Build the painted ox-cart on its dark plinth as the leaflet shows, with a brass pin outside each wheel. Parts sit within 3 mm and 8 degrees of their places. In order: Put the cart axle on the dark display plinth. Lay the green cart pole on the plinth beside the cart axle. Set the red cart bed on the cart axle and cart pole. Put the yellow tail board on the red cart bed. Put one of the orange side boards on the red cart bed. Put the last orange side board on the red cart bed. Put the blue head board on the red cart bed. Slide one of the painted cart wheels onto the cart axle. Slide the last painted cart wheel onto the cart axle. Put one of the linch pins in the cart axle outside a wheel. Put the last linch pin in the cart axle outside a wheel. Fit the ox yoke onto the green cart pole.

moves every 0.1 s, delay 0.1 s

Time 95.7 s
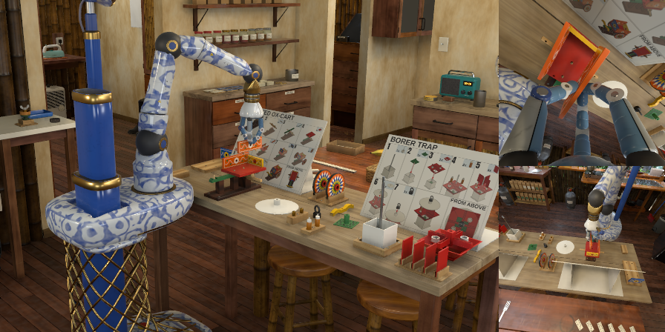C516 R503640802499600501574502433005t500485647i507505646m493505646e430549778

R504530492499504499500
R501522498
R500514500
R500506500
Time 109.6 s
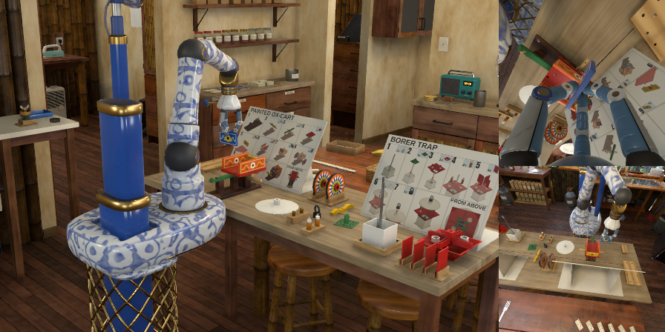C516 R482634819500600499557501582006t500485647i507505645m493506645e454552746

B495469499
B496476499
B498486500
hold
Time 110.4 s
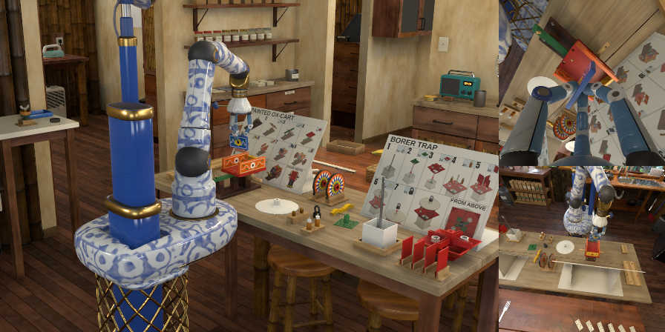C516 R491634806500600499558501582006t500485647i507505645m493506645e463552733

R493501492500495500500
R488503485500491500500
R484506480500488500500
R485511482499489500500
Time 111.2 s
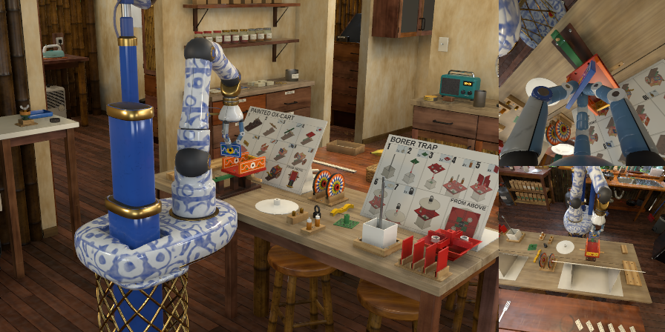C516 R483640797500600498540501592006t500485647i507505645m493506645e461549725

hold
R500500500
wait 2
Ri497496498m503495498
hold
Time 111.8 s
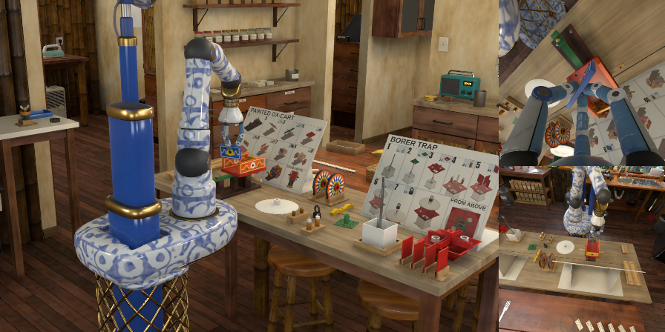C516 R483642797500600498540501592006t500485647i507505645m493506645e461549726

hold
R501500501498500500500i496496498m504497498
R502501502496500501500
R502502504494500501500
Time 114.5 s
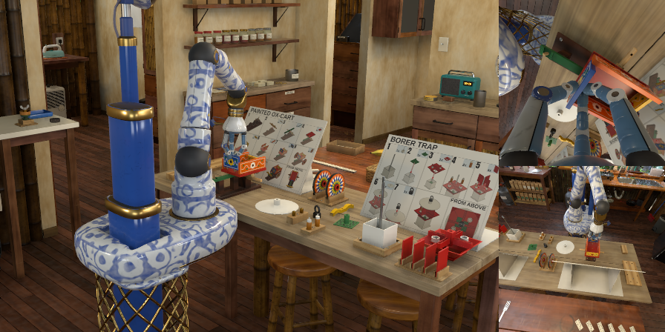C516 R485652798493599490572511569005t500486647i507505646m493506645e463553736

R500505500
R500505500
R500505500
R500504500
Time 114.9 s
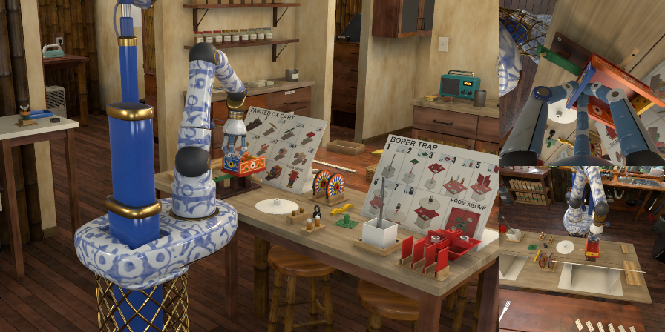C516 R485654798494599491572511569005t500486647i507505646m493506645e463553737

Ri496496497m503496498
R500501500
hold
hold
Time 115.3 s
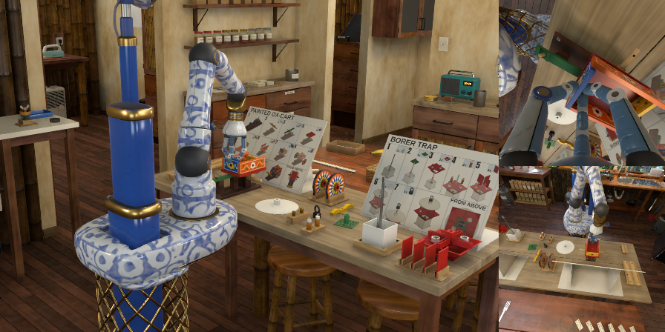C516 R485655798494599491572511569005t500485647i506505645m493506645e463554737

hold
Rt500503499i498498499m502498499
R500499499t500499500i499500500m501500500
Ri501500500m499500500
R500499500t500499500i502501500m498501500
R500495500t500498500m497501500
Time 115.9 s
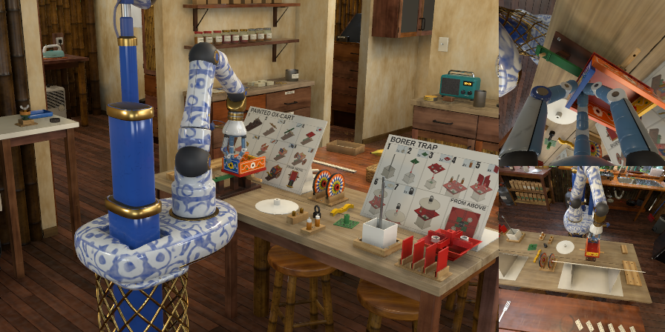C516 R485655798494599491572511569008t500484647i507506646m492506646e463554737

R500490500t500497500i503501500m497501500
R500485500t500493499i510505500m491504500
R500482500t500495499i510505501m491504501
R500484500
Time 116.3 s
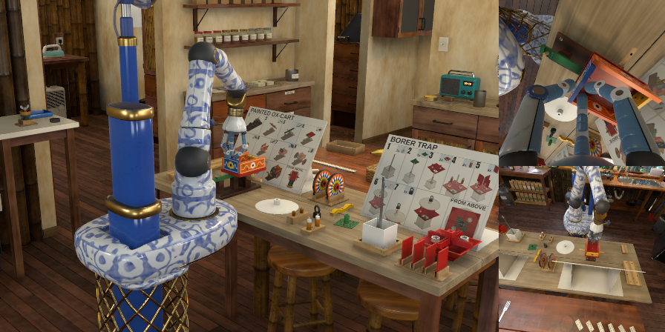C516 R485650798494599491572511569020t500478647i513509645m486509645e463553735

R500490500i504501501m496502501
R500495500
hold
Ri501500500
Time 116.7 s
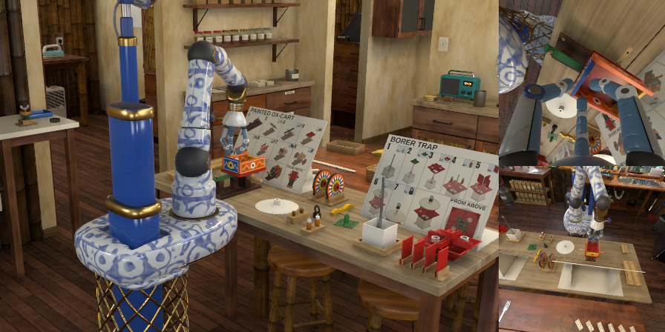C516 R485646797494599491572511569028t500477646i519511647m481511646e462552733

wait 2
R502495500500503500500t500495500i505503500m495503500
R506490499500506499500t500489500i510506500m490506500
R517489494499511497500t500485500i514508500m486508500
R530492488498517495500t500483500i516509500m484509500
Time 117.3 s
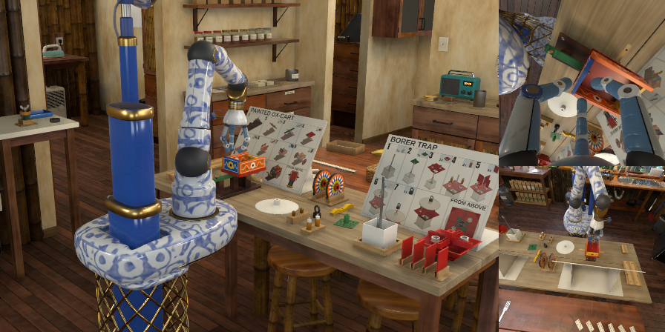C516 R486644797494599491575510565039t500472647i523513647m477514646e462552733

R544497484498523494500t500483500i516509500m484509500
R553501481498527493500t500482500i516510500m484509500
R557503479498529492500t500482500i516510500m484509500
R557504479498528491500t500483500i516510500m484509500
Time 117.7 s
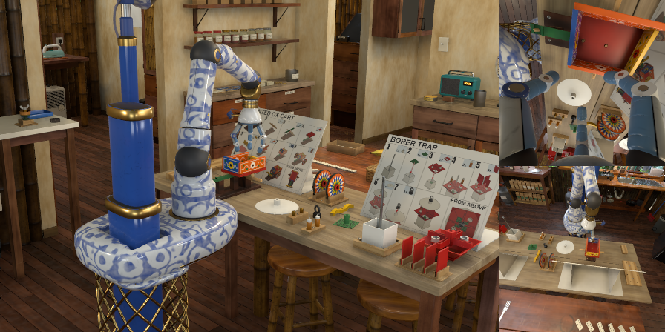C516 R503642791499599489592505538082t500450647i542524647m458524647e465552732

R558506478499528491500t500485500i514508500m486508500
R557507479499527491500
R557507480500527491500
R559507480501528491500e516512518
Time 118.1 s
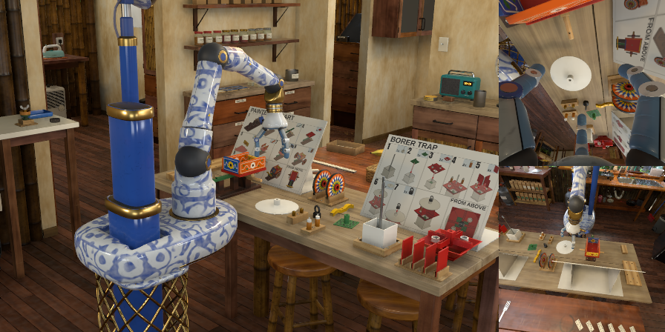C516 R528645781505599486600494497122t500430647i560535647m440534647e471554736

R560509483501528490500
R559510488501528490500
R556512495502526490500
R551513501502523491500
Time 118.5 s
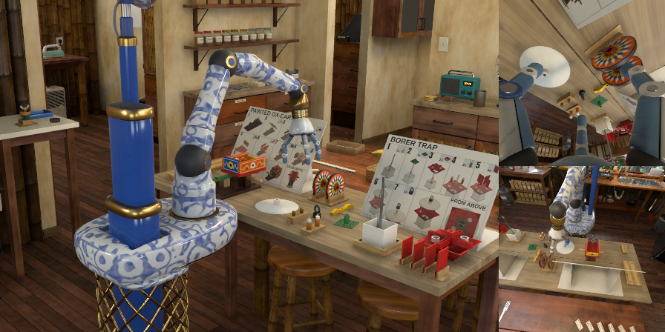C516 R553648774511598484589483457125t500429647i561535647m439535647e480561744

R539513509502517492500
R528512514502512494500
R517509513501507496500
R510506509501504498500
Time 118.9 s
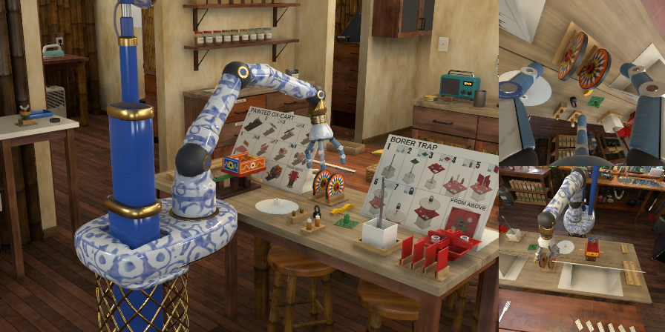C516 R570653776516597482571476434125t500429647i561535647m439535647e490571752

R504503505
hold
hold
hold
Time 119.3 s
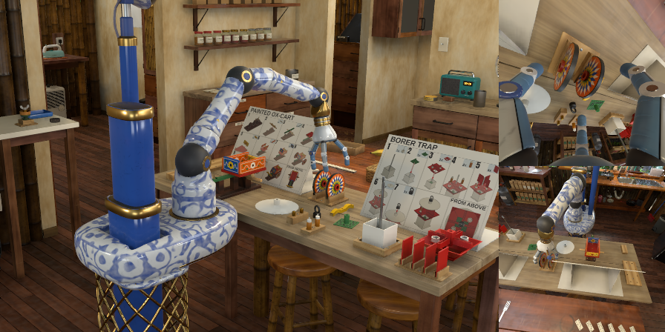C516 R573655778517597482568475431125t500429647i561535647m439535647e492575754

hold
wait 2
R500505498500500499500
R500511496499500499500
R500516496
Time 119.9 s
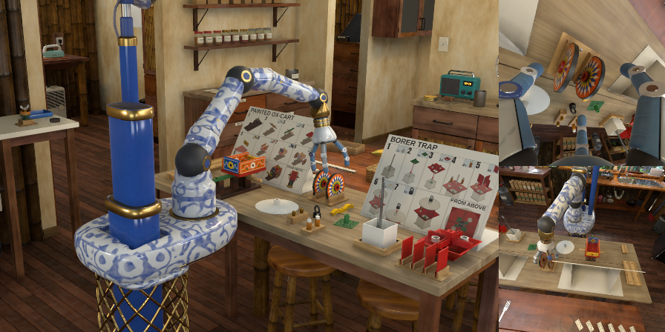C516 R573656778518597482568475431125t500429647i561535647m439535647e491574754

R501520497
R501521499500501500500
R500520500
R499520500
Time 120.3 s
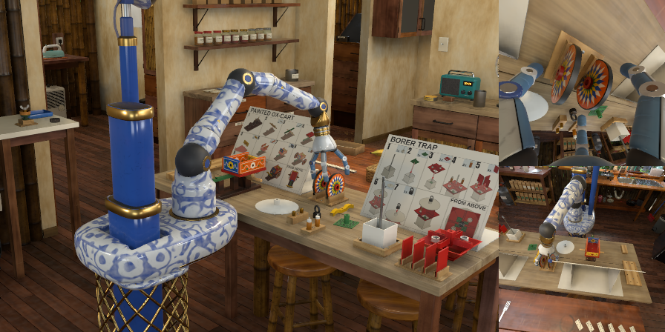C516 R573665777518597481568474431125t500429647i561535647m439535647e492577756

R500518499
R500515500
R500511500
hold
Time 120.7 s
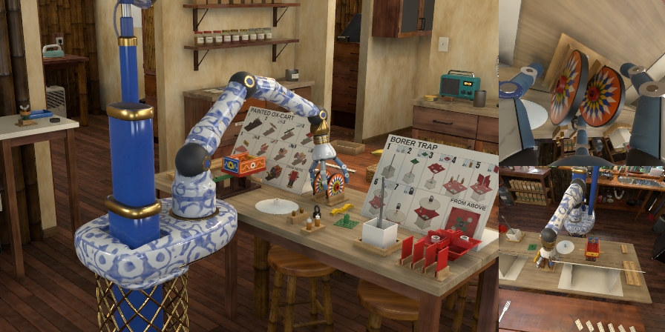C516 R573672777518597481568474431125t500429647i561535647m439535647e494580758

R500501499
hold
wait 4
R500500501t500506500i497498500m504498500
R499501501i492495500m508496500
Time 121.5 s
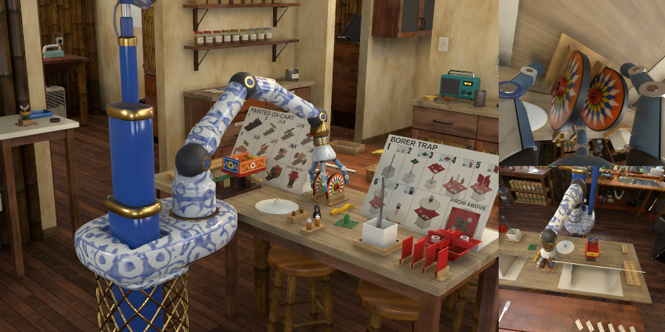C516 R573673777518597481568474431125t500429647i561535647m439535647e494580758

Rm503498500
Rt500502500i501501500m499501500
Ri502502500
Rt500502500
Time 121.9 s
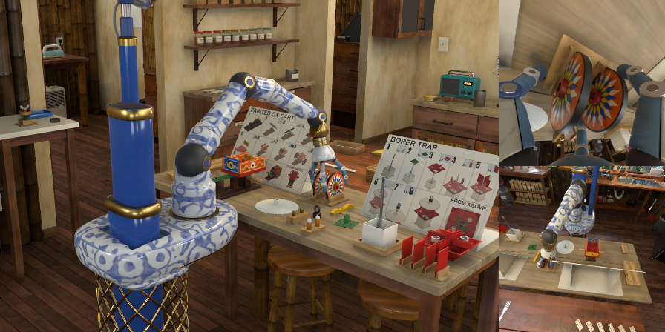C516 R573673777518597481568474431116t500435647i558533647m442533647e494580758

Rt500503500
Rt500499500i499499500m501499500
Rt500503500i493496501m506496501
Rt500502500i496498500m503498500
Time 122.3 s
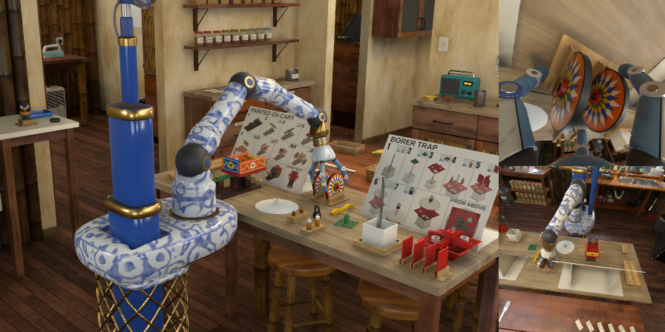C516 R573673777518597481568474431116t500436647i559534647m441534647e494580758

Rt500498500i499500500m501500500
Rt500501501i495498501m505498501
Rt500504500i491496501m510495501
Rt500505500
Rt500504500i491496501
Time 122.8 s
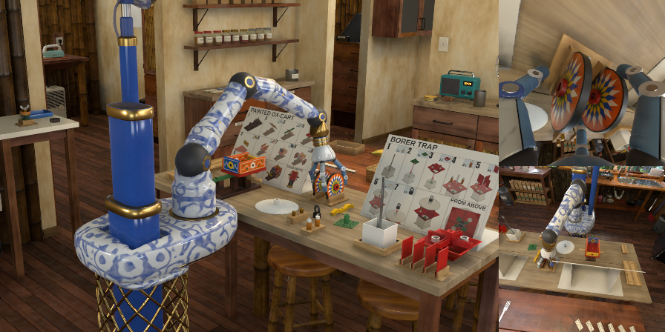C516 R573673777518597481568474431112t500439647i557532647m443532647e494580758

hold
hold
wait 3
R500494500
R500487500
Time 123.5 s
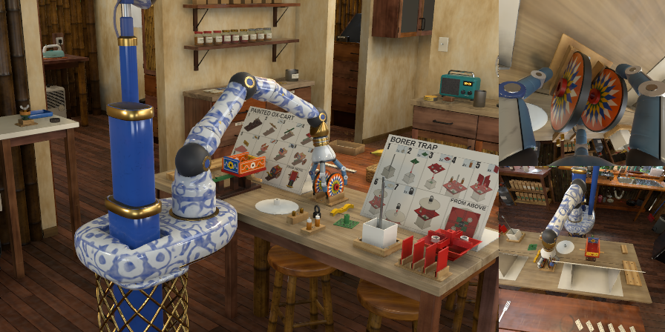C516 R573673777518597481568474431108t500443647i557531647m443531647e494580758

R500479500
R498475499500499499500
R493470492
R485467486500500500500
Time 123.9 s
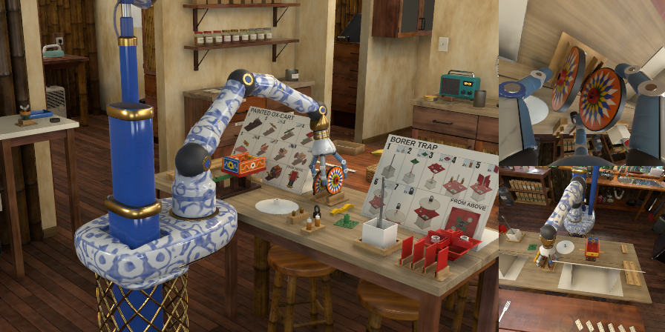C516 R573665777519596482568474431108t500443647i557530647m443530647e492577756

R478462485
R471462489
R460466503
R450473516499501501500m509498501
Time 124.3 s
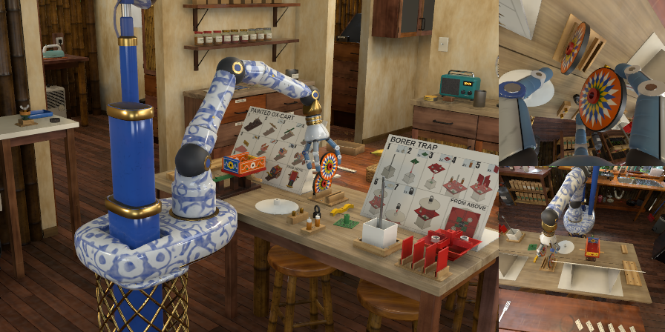C516 R564650772519597482568474431108t500443647i557530647m443530647e482565749

R446481527
R445486532
R446490536
R446493538500501501500
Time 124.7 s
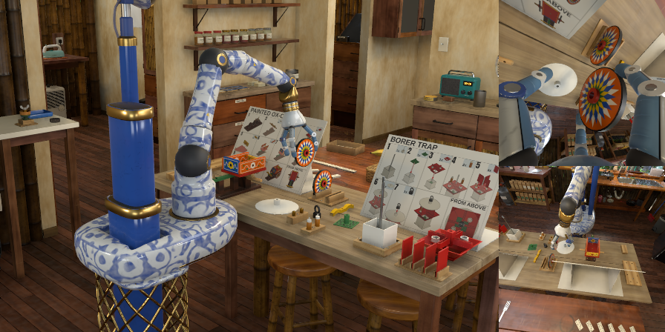C516 R542641781519597482568474431107t500443647i557529647m443529647e469558745

R446494538
R447494537
R446494538
R447494538
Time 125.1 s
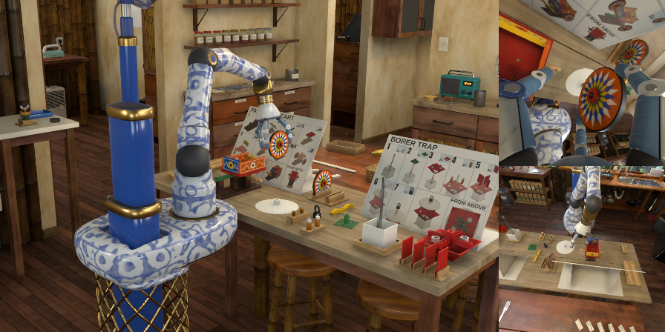C516 R519638798519597482567474430107t500443647i557529647m443529647e460559746

R448495537
R448495537
R447496537
R448498537501501501500
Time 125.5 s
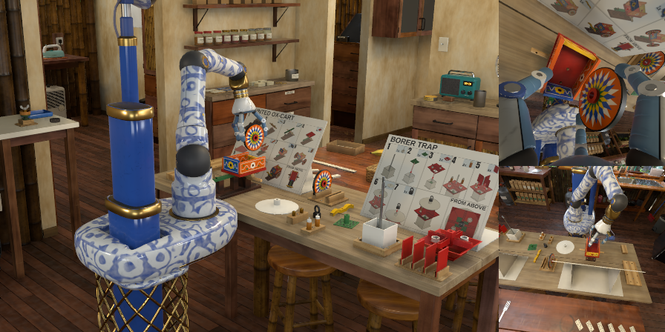C516 R497636814518597482567474430107t500443647i557529647m443529647e453563753

R450503536
R456509531
R468517523
R481522514
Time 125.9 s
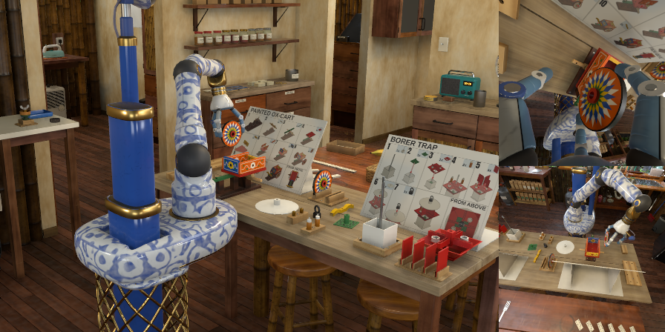C516 R476637830518597482566475430107t500443647i557529647m443529647e447572762

R492520507
R498513502
R500506499
R500501499
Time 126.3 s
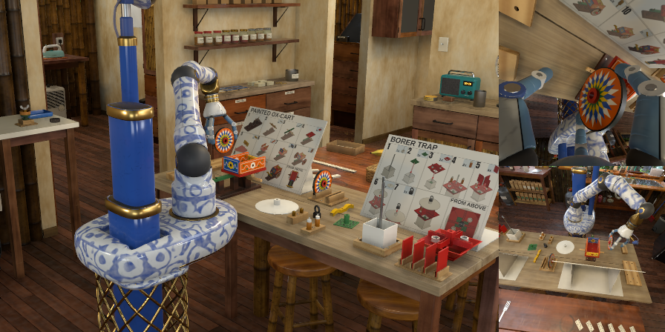C516 R471645834518597482567475430107t500443647i557529647m443529647e445576766

hold
hold
hold
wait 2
R500506500
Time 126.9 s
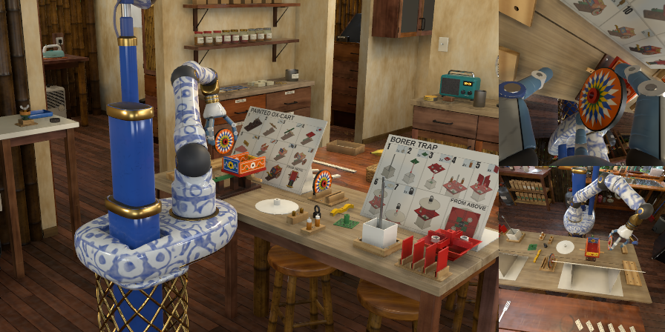C516 R470645834517597483567475430107t500443647i557529647m443529647e444576765

R500513500
R500523500
R501532500500500501500e495508505
R501539500
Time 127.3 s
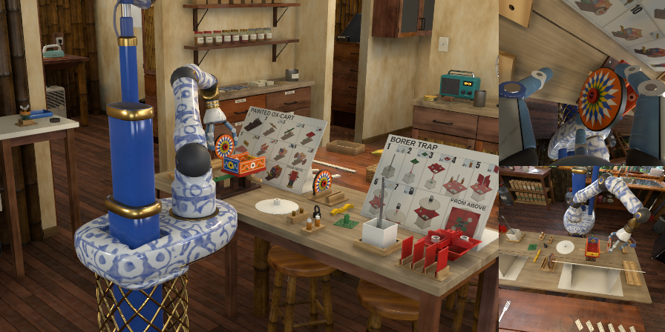C516 R470653834517597482567476430107t500443647i557529647m443529647e444577766

R500540500
R500535499501499500500
R500529499
R500520499501500501500
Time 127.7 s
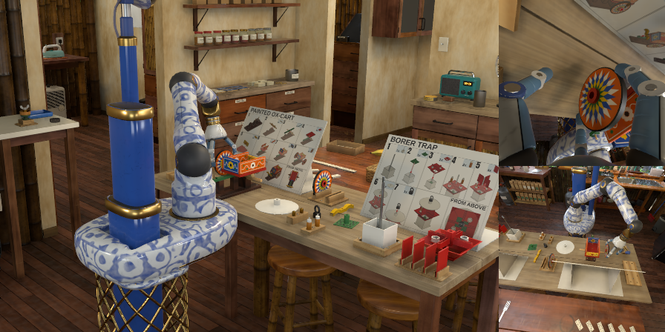C516 R471669834516597483567476430107t500443647i557529647m443529647e442582770

R500512500
R500505500
hold
hold
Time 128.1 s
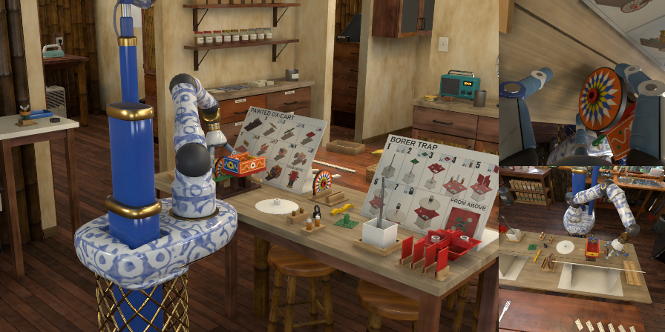C516 R471673834516597483567477430107t500443647i557529647m443529647e442583771

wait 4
R501499499
R502500498
R503500496
R504499496
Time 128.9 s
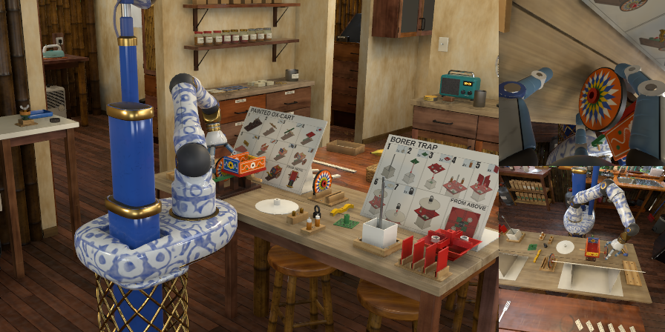C516 R471674833516597483567477430107t500443647i557529647m443529647e442583771

R504499496501500499500
R504500496
R504500496500500500500
R504500496
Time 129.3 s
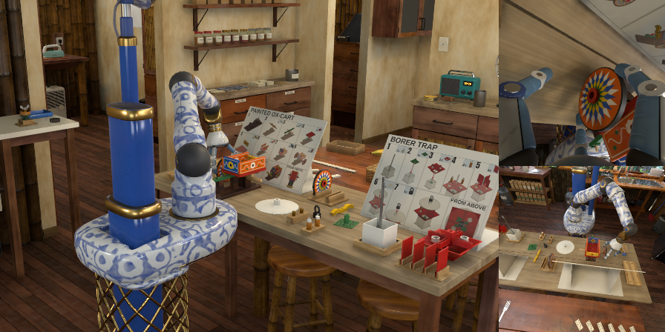C516 R473673832516597484567477430107t500443647i557529647m443529647e442581769

R504499496
R504499496
R504499496
R504500496
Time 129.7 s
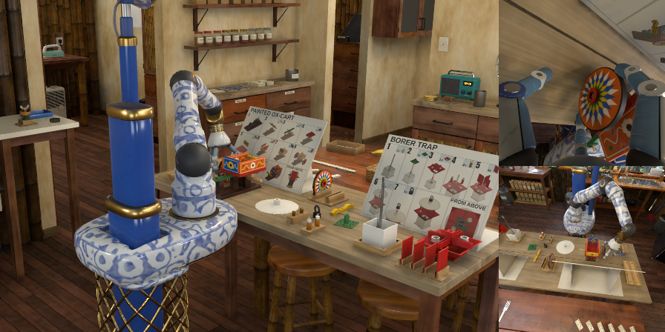C516 R475673830516597484567477430107t500443647i557529647m443529647e443580769

R504500495
R504499495
R504499496
R504500496
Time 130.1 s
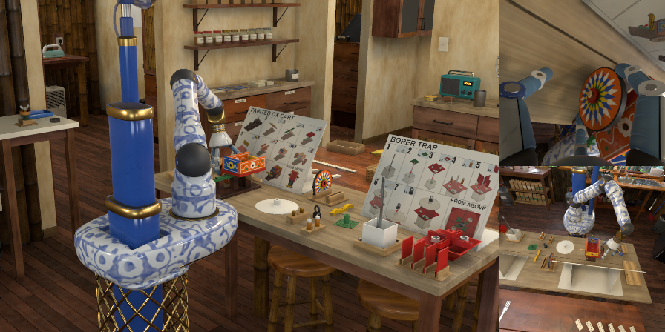C516 R476673828516597484567477430107t500443647i557529647m443529647e443579768

R504500496
R504499496
R503499496
R503499497
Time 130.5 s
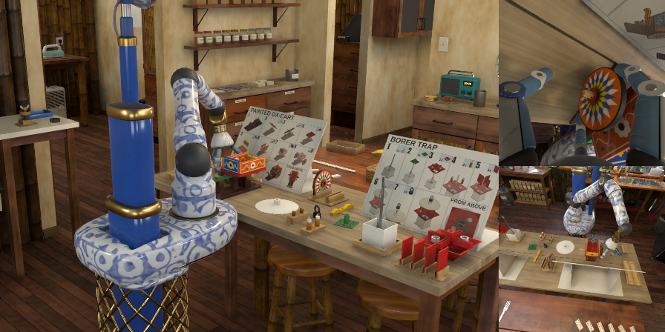C516 R478673826516597484567477430107t500443647i557529647m443529647e444578767

R502500498
R502500498
hold
hold
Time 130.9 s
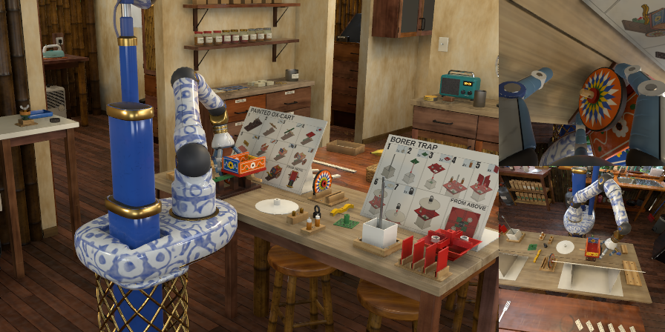C516 R479673825516597484567477430107t500443647i557529647m443529647e444577767

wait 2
Rt500499500i492499501m508499501
Rt500494500i497502501m503502501
Rt500488500i503505500m497505500
Rt500487499i505506499m495506499
R501499499i505505499m495505499
Ri503503499
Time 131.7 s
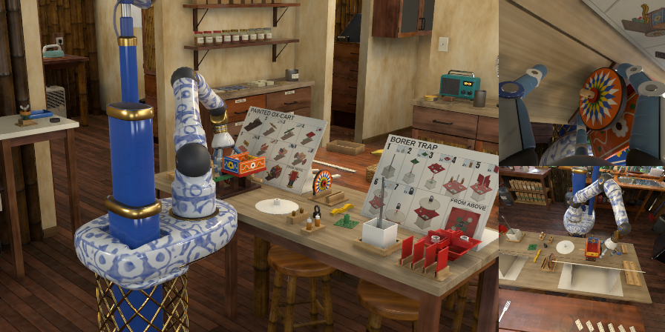C516 R479673825516597484567477430120t500432647i559534647m441534647e444577767

Rt500499500i501501500m499501500
R500500500
hold
hold
R496500504t500501500
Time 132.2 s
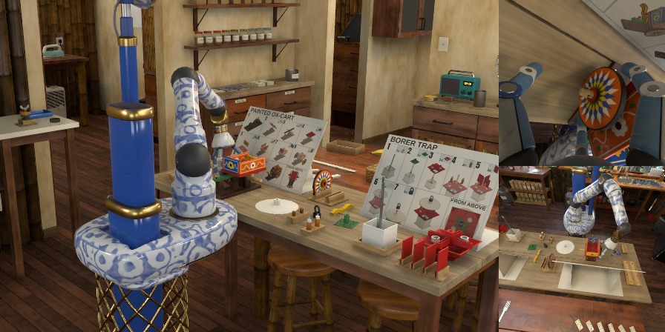C516 R479673825516597484567477430128t500428647i562536647m438536647e444577767

R492498507i499499500m501499500
R492490507
R494481506
R496472504
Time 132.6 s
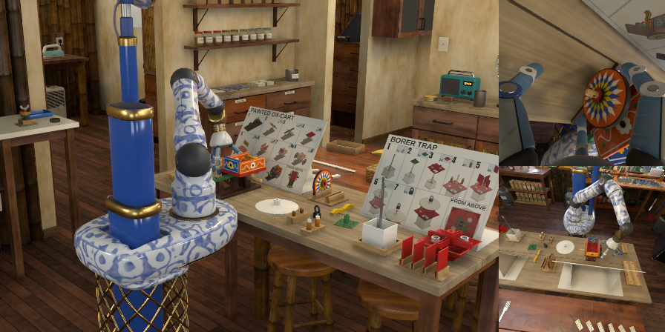C516 R476672828516597484567477430126t500429647i562535647m438535647e444578767

R496466502
R493462497
R489460490
R487454486500499500500
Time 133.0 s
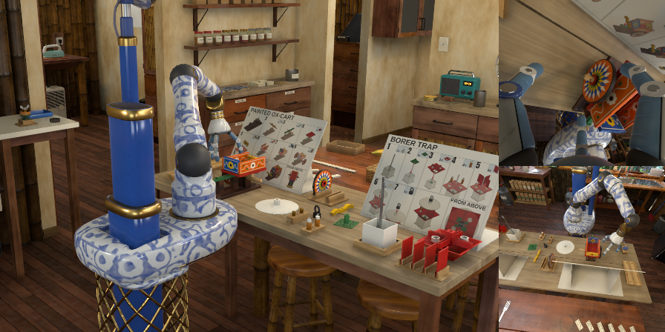C516 R474658828516597484567477430126t500429647i561535647m439535647e443573763

R488450483499497501500
R498455480499490503500
R510464478498482505500
R524476478498475506500
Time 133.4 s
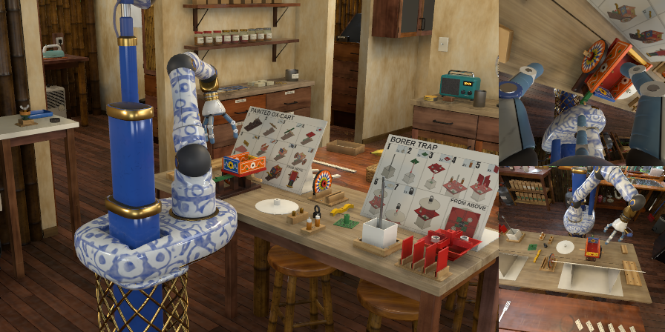C516 R470638821515598486573479434126t500429647i561535647m439535647e444563752

R533487479498469508500
R538495480499467508500
R540500481500466508500
R542503483500465507500
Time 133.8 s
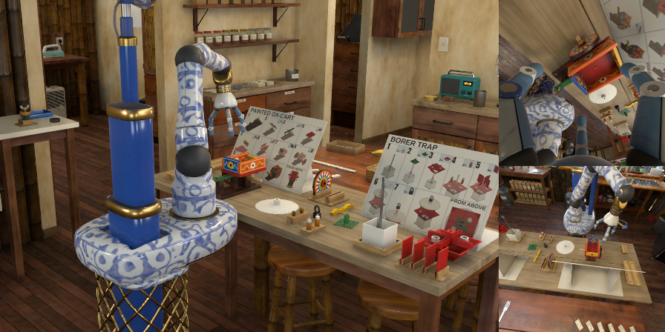C516 R483632812510599490595487472125t500429647i561535647m439535647e452556742

R544506483501465507500
R542507484501466506500
R543508483502465505500
R543508484503464505500
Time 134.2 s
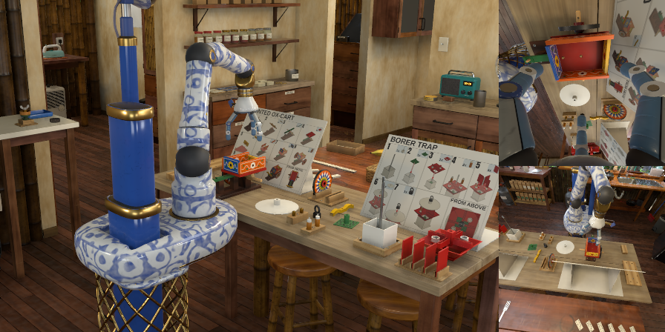C516 R501634804504600495597497523125t500429647i561535647m439535647e461554738

R543508483503465505500
R544508483504465504500
R543507483505464503500
R543508483505464503500
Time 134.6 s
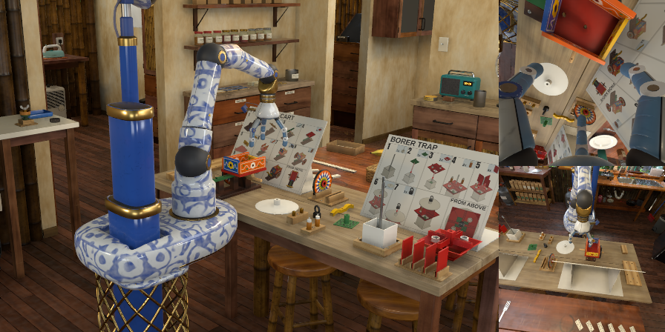C516 R519638797498600500573501568125t500429647i561535647m439535647e470554736

R544508484505464502500e524508504
R543508485506465501500
R543508483507465501500
R543508483507466501500
